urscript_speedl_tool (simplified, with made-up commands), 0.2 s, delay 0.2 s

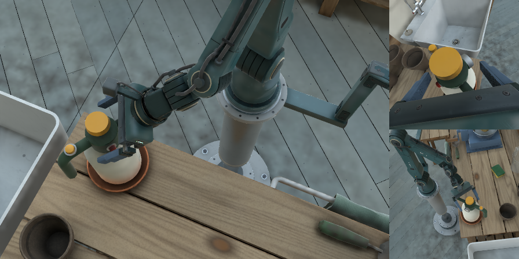R -181 795 317, -72 69 -5, -8 -1 100, 110. Camera 1003, 0 93 37, 100 0 0

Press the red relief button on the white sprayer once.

speedl(in_tool([-0.012, 0.006, -0.002, 0.30, -0.19, -0.29]), a=5)
rq_move(12)
